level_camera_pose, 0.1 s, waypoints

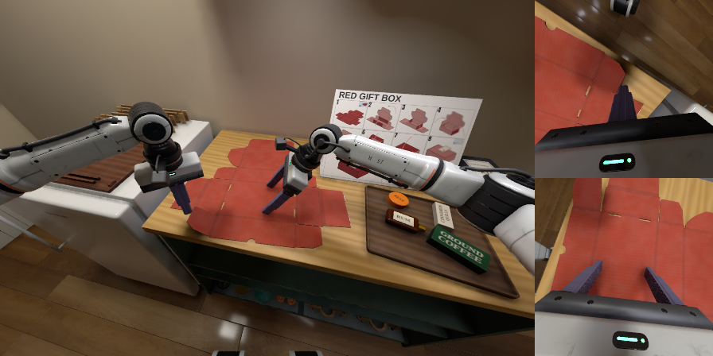R 6 439 377, -50 86 6, 13 0 99, 100. L -227 409 307, -6 100 1, -88 -5 -47, 0. Base. Head 0 43. Camera 458, 0 69 73, 100 0 0
R501610344450586506513500599100 L443602327494600501412495453000 B500500500 E500500

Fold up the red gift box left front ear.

R501613344451587506512500599100 L451597326496600500411496454000 E501500
